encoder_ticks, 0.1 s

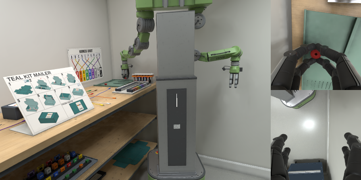R joints 98 -48 73 74 138 122 67, 40 -479 37, 0 0 -100, 89 -46 0, 126, tips 18 -74 147, 18 74 147, -18 74 147, -18 -74 147. L joints 25 34 25 31 35 -109 -9, 592 435 45, 0 0 -100, -95 32 0, 0, tips 19 4 147, 18 -7 147, -18 -4 147, -18 7 147. Torso joints 805. Base. Camera -1508 200 370, 97 6 -22, 5 -100 -5
3167,1501,2874,2885,3619,3433,2815,126,18,-74,147,18,74,147,-18,74,147,-18,-74,147,2332,2438,2327,2398,2445,813,1949,0,19,4,147,18,-7,147,-18,-4,147,-18,7,147,805,0,0,2048

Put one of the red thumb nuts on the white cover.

3167,1500,2877,2883,3620,3432,2815,126,18,-74,147,18,74,147,-18,74,147,-18,-74,147,2331,2427,2335,2412,2453,797,1966,0,18,-3,143,18,3,142,-18,7,142,-18,-3,142,804,0,0,2048
